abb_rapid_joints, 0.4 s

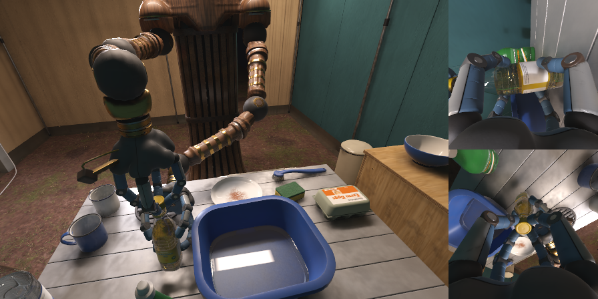R joints 16 88 -85 38 85 -92 -161, 926 -208 235, -1 0 -100, -100 -4 1, 30, tips 0 -25 178, 25 0 178, 0 25 178, -24 0 178. L joints -7 53 -80 57 -32 -58 143, 918 -210 87, 98 -8 -19, -20 -69 -69, 81, tips 0 51 178, 50 1 178, -1 -50 177, -51 0 178. Torso joints 305. Camera 1319 -87 583, -86 9 -50, 14 99 -5
T_ROB_R: MoveAbsJ [15.7,88.3,-84.5,37.7,84.8,-92.0,-160.7], vmax, fine, tool0;
T_ROB_R: g_MoveTo 30.4;
T_ROB_R: Set_thumb [0.0,-25.1,178.3];
T_ROB_R: Set_index [25.4,-0.5,178.3];
T_ROB_R: Set_middle [0.3,24.9,178.3];
T_ROB_R: Set_ring [-24.0,-0.2,178.0];
T_ROB_L: MoveAbsJ [-6.6,52.7,-79.6,57.0,-31.6,-57.9,142.8], vmax, fine, tool0;
T_ROB_L: g_MoveTo 81.2;
T_ROB_L: Set_thumb [0.0,50.7,178.1];
T_ROB_L: Set_index [50.5,0.9,177.8];
T_ROB_L: Set_middle [-0.9,-50.1,177.5];
T_ROB_L: Set_ring [-50.6,0.2,177.6];
Set_torso [304.7];

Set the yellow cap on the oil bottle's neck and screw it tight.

T_ROB_R: MoveAbsJ [15.6,87.6,-84.5,37.5,84.3,-91.4,-160.8], vmax, fine, tool0;
T_ROB_R: g_MoveTo 15.4;
T_ROB_R: Set_thumb [1.0,-11.1,171.3];
T_ROB_R: Set_index [5.2,-1.9,167.7];
T_ROB_R: Set_middle [-0.1,4.9,167.4];
T_ROB_R: Set_ring [-5.9,0.7,168.6];
T_ROB_L: MoveAbsJ [-6.6,52.7,-79.6,57.0,-31.7,-57.9,142.8], vmax, fine, tool0;
T_ROB_L: g_MoveTo 66.7;
T_ROB_L: Set_thumb [0.0,39.1,174.3];
T_ROB_L: Set_index [35.6,-6.0,172.9];
T_ROB_L: Set_middle [5.1,-35.2,172.6];
T_ROB_L: Set_ring [-34.6,7.9,172.6];
